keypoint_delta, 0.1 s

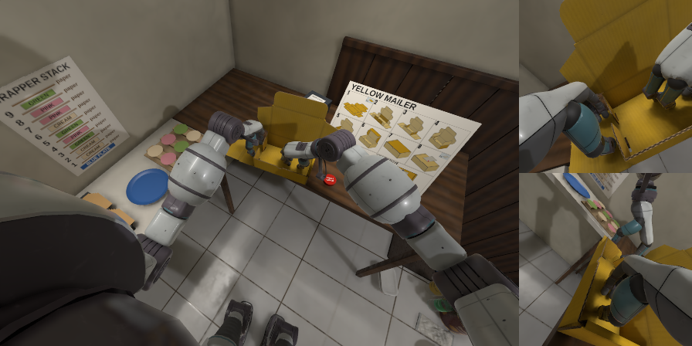R 143 697 500, 10 97 23, -87 -3 49, 24, tips 21 35 153, 30 78 154, 6 81 154. L -16 678 574, 11 99 2, -40 6 -92, 45, tips 22 -25 153, 30 -91 155, 6 -90 154. Base. Camera 1521, 0 84 54, 100 0 0

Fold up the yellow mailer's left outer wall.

R501510500508500496498502502t501497501i501506502m500500500 L456485496504501511500499503t500501500i500501500m500500501 B500500500
